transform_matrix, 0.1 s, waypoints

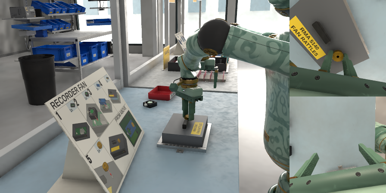R 378 -278 1005, -1 0 -100, -99 16 1, 110. L 438 -37 946, 0 -1 -100, 60 -80 0, 27. Camera 449 990 1350, 14 -94 -30, -99 -14 -3
right matrix: -0.161 -0.987 -0.009 0.378 -0.987 0.161 0.004 -0.278 -0.003 0.010 -1.000 1.005; gripper: 0.110
left matrix: 0.804 0.595 -0.002 0.438 0.595 -0.804 -0.005 -0.037 -0.005 0.003 -1.000 0.946; gripper: 0.027

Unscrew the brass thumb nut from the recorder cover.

right matrix: -0.158 -0.987 -0.012 0.379 -0.987 0.158 -0.002 -0.278 0.004 0.011 -1.000 1.005
left matrix: 0.812 0.584 -0.004 0.438 0.584 -0.812 -0.005 -0.037 -0.006 0.002 -1.000 0.944; gripper: 0.040
